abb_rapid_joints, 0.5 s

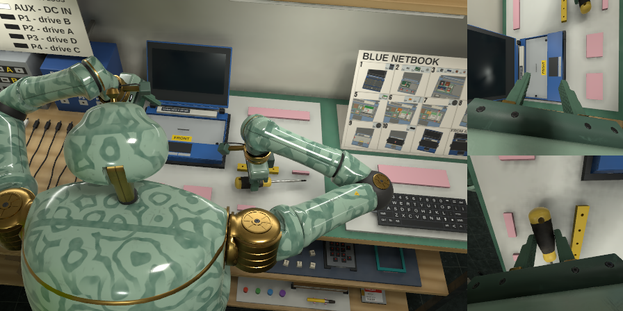R joints 88 62 -68 139 134 -125 17, 378 -238 891, 0 0 -100, 98 20 0, 33. L joints 103 30 -55 126 124 -114 23, 441 35 1063, 33 -45 -83, -87 21 -45, 52. Torso joints 207. Base. Camera -251 -205 1842, 60 2 -80, 8 -100 3
T_ROB_R: MoveAbsJ [88.3,62.2,-68.4,138.6,134.0,-124.6,16.8], vmax, fine, tool0;
T_ROB_R: g_MoveTo 32.6;
T_ROB_L: MoveAbsJ [102.6,30.2,-54.8,126.1,124.4,-114.4,23.3], vmax, fine, tool0;
T_ROB_L: g_MoveTo 51.8;
Set_torso [207.0];
Set_base [0.0,0.0,0.0];

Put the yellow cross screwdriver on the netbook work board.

T_ROB_R: MoveAbsJ [84.6,62.3,-68.5,138.6,129.3,-123.0,15.3], vmax, fine, tool0;
T_ROB_R: g_MoveTo 1.1;
T_ROB_L: MoveAbsJ [111.4,46.4,-67.4,132.5,131.1,-113.7,56.4], vmax, fine, tool0;
Set_base [0.0,0.1,0.0];
